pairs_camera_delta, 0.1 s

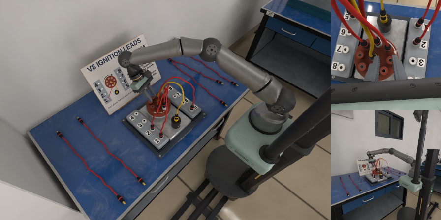R -69 -67 995, 45 70 55, -51 71 -48, 24. Base. Camera 1768, 0 -57 -82

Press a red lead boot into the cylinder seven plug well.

position x=-3 y=-17 z=-1 rotation rx=+2.0 ry=+2.8 rz=+8.4 | base forward=+0 left=+0 turn_left=+0.0
